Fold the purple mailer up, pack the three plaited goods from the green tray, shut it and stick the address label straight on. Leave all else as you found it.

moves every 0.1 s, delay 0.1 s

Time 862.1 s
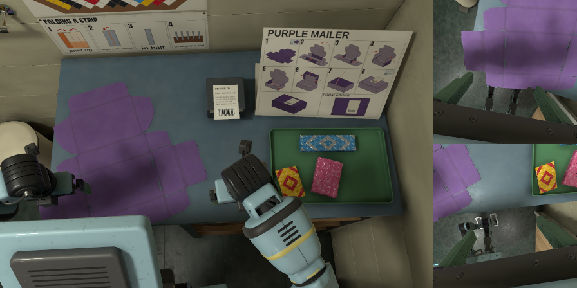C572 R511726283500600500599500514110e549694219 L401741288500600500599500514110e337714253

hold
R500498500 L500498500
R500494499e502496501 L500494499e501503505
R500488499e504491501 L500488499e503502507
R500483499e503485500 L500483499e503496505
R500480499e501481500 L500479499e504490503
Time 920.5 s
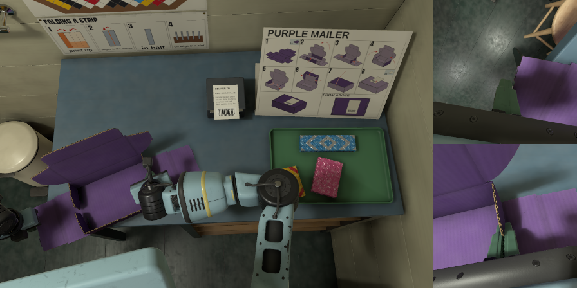C572 R448782312480584551593500537002e534724285 L360787271495600498592505538000e326719205

L505500503
L504498502500500499500
L504496502501500496500
L504495502503500491500
L504495502505500487500
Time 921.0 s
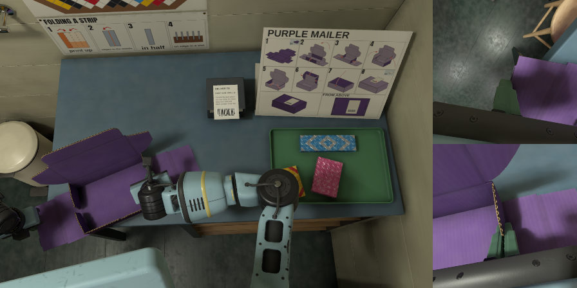C572 R448782312480584551593500537002e534724285 L361786272496600499592504539000e326719205

L504495502507500483500
L503494501508500481500e489502476
L504493501509500479500e489502474
L505493502509500478500
L508494502510501476500
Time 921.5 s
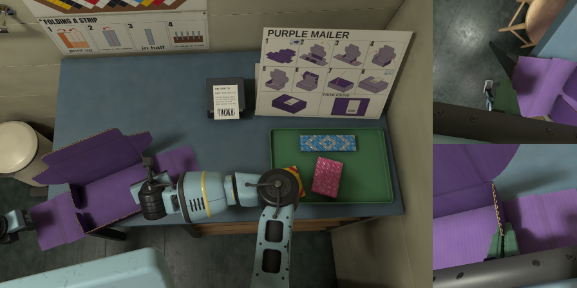C572 R448782312480584551593500537002e534724285 L362783272531594513587466537000e320721191

L512494503511501474500
L518494504510500475500
L523494505509500478500
L522493505506500485500
L521492505503500492500
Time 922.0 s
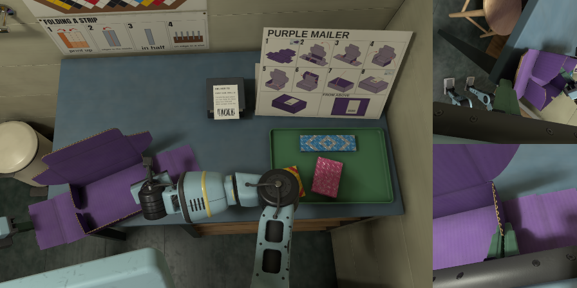C572 R448782312480584551593500537002e534724285 L369779274565571527566430527000e320727184

R499506499499500500500 L521488505
L522485507500501499510
L519486507500500499507e501495509
L515489506501500498540e501496507
L514494506501501498540
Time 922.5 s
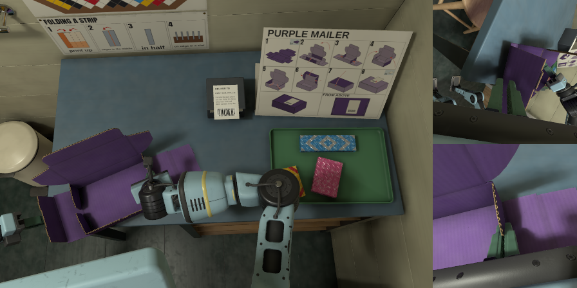C572 R448782312480584551593500537002e534724285 L379771277570565530560424525004e320727186

L513497505500501498540
L508500503500500499533
hold
hold
L500502500
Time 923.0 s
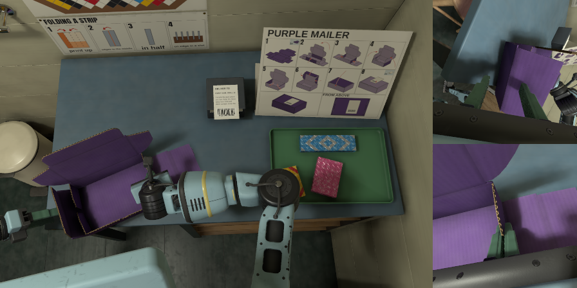C572 R448782312479584551593500537002e534724285 L383769279572562531557422524054e321727188

hold
hold
L504501502
L508500504499500501510
L516502507
L522503510499501502505
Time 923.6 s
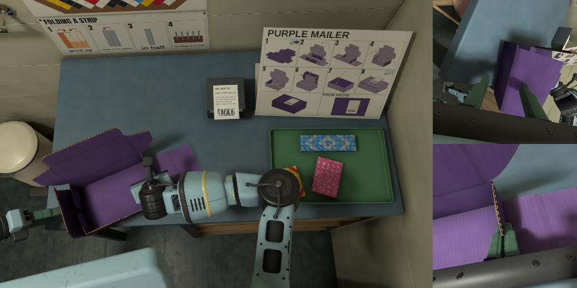C572 R448782312480584551593500537002e534724285 L386769280572563531558422525064e322728190

L523503510498501504500
L521501509498500505494
L518499507498500506500
L514498506497500507493e506489518
L513498506497499511500e506484520
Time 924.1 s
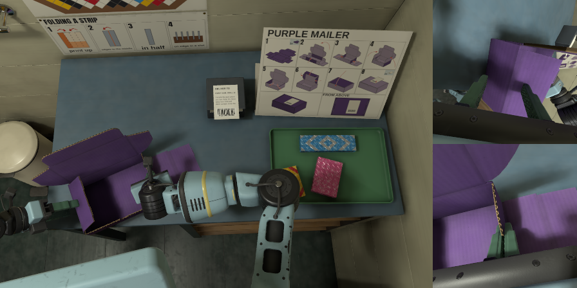C572 R448782312480584551593500537002e534724285 L396769284567568529563427526061e325727198

L511501506497498515500e508483522
L509505506498496521500e511481525
L506508506499495526503e515478529
L503510505500494529500
L499512505501494530496
